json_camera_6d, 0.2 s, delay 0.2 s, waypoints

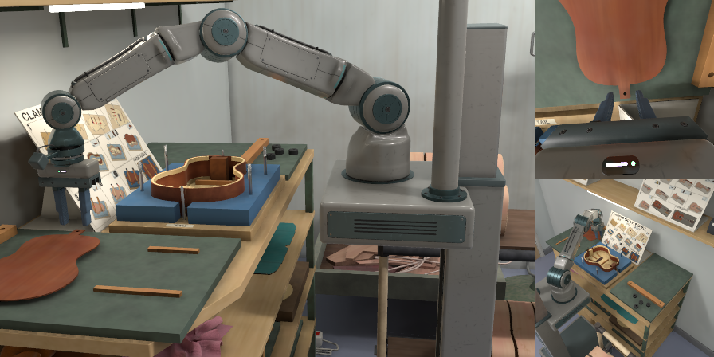R -392 82 1226, 3 96 28, -98 -2 20, 39. Base. Camera 1346, -4 -96 -28
{"arm": {"position": [-0.392, 0.082, 1.226], "rotation": [-0.200, 0.284, -0.938, -0.979, -0.025, 0.201], "gripper": 0.039}, "base": [0.000, 0.000, 0.000]}

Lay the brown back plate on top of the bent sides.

{"arm": {"position": [-0.392, 0.084, 1.227], "rotation": [-0.209, 0.284, -0.936, -0.977, -0.029, 0.209], "gripper": 0.039}, "base": [0.000, 0.000, -0.001]}
